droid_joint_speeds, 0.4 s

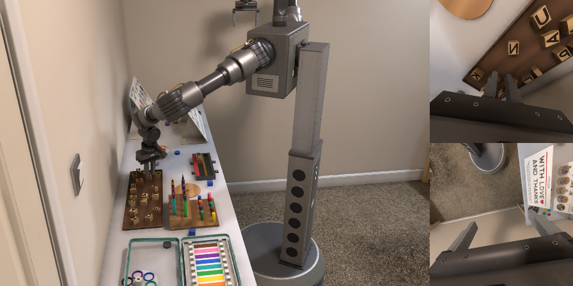R joints 168 45 -130 125 -84 53 -150, 342 -352 1389, 0 0 -100, 84 54 0, 110. L joints 56 59 -85 87 -56 -15 86, 474 446 850, 12 -6 -99, 44 90 0, 18. Torso joints 876. Base. Camera -449 1698 1706, 39 -82 -42, -90 -43 -1

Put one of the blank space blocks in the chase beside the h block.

[0.00, 0.00, 0.00, 0.00, 0.00, 0.00, -0.01, 0.00, -0.04, -0.06, 0.16, -0.45, -0.09, -0.04, 1.41, 0.84, -0.002, 0.000, 0.000, 0.000]
